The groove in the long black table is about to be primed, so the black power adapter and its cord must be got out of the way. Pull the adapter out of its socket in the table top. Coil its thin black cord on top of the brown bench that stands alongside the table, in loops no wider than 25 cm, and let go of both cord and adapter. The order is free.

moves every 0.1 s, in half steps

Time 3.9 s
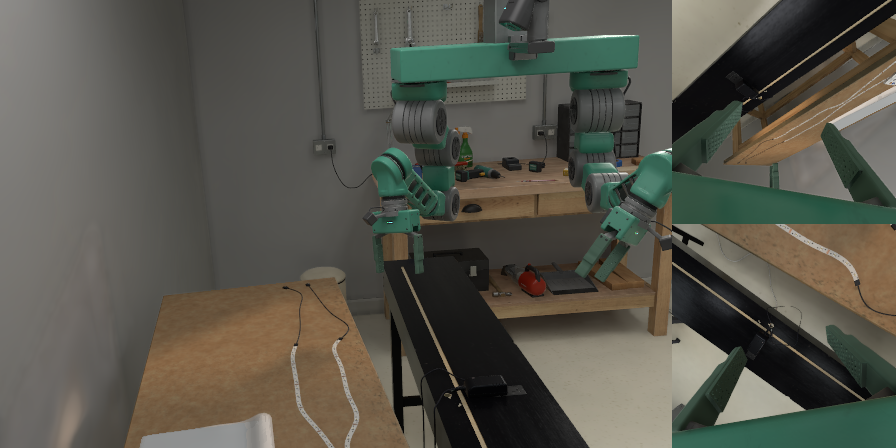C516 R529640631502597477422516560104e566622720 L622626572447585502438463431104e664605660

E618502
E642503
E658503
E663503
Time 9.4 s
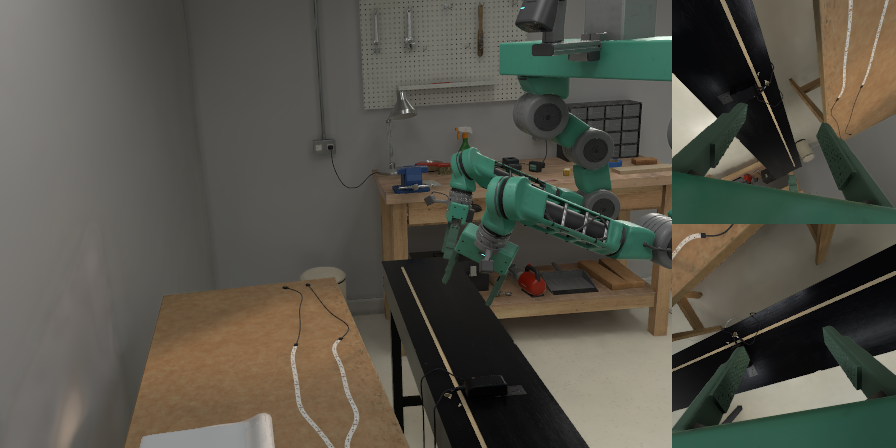C516 R565650681473595487509516598092e671622695 L562638585473590533418461541086e666613584

R482544470503484515460 L550564538469516515500
R482542470505484516460 L553566540469518515500
R482544470505484516460 L554568543471520512500
R482542470506486514460 L551568541472522510500
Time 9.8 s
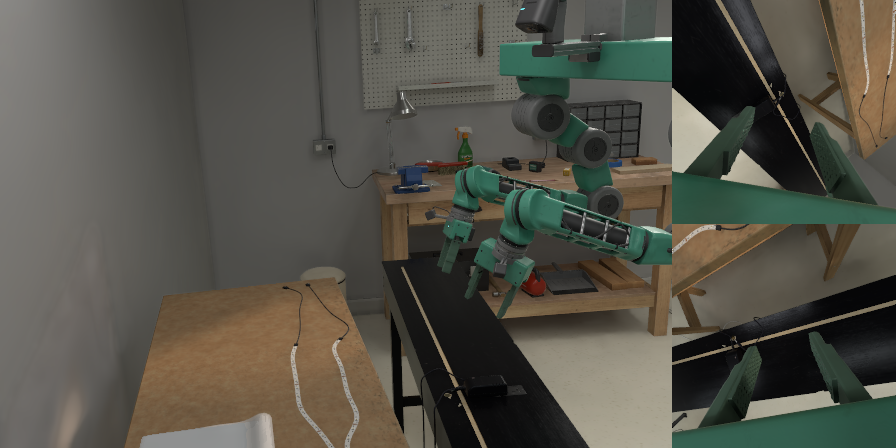C516 R561660675464592487496513599057e674621701 L573651593467593517428464559071e684618588

R481542472506486514500 L549566540474524511500
R484542471508486515500 L549564540475526509500
R483542473509486514500 L544562540475526509500
R483540473509486514500 L541560538476528510500
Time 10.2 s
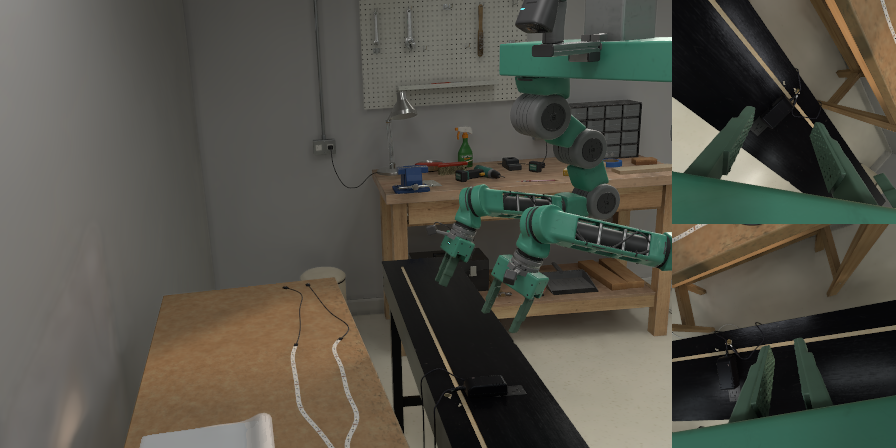C516 R557668669457589488485506599026e673622708 L583665602463593505443473577071e699620587

R484536475508488511500e496500516 L536562535479528509500e546514477
R490530481506492510500 L533564536479530509500
R492516489505496507500 L526566537479530509500
L524570536479530509500
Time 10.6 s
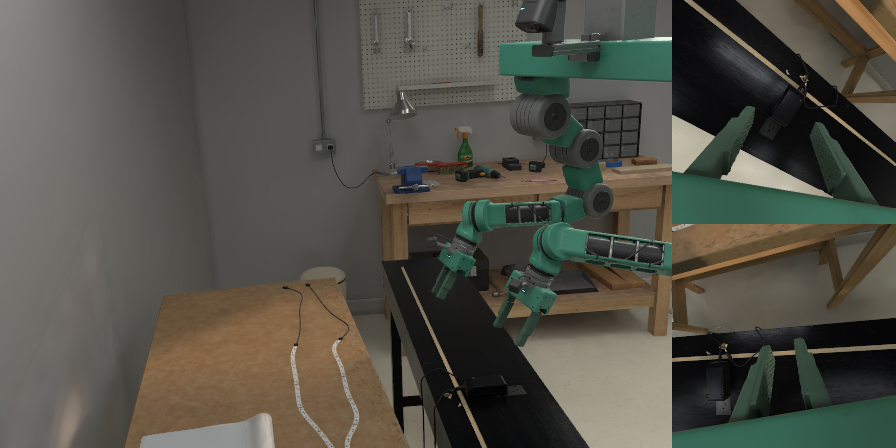C516 R555675665451587489478500598026e671622712 L590678609457590499463483591071e707622582

L517568532482528508500
L513566530484528509500
L507550524487522507500
L507538517491516504500
